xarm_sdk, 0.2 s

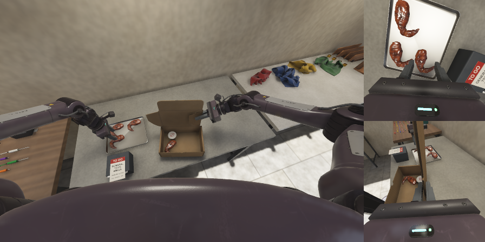R 510 -85 991, -4 87 -50, 100 5 0, 8. L 449 410 898, 7 -13 -99, -88 -48 0, 54. Base. Head 0 57. Camera 126 1 1554, 54 0 -84, 0 -100 0
right.set_servo_cartesian([510.1, -85.4, 991.3, -179.9, -60.0, 92.8])
right.set_gripper_position(59)
left.set_servo_cartesian([449.0, 409.9, 897.9, 179.8, -8.2, -61.3])
left.set_gripper_position(415)
base.move(0.0, 0.0, 0.0)
head.move(-0.1, 57.3)

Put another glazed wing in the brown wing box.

right.set_servo_cartesian([509.9, -85.1, 991.4, -180.0, -60.1, 92.8])
right.set_gripper_position(55)
left.set_servo_cartesian([455.3, 422.6, 892.7, 180.1, -7.9, -61.4])
base.move(0.0, -0.1, 0.0)
head.move(-0.2, 57.3)
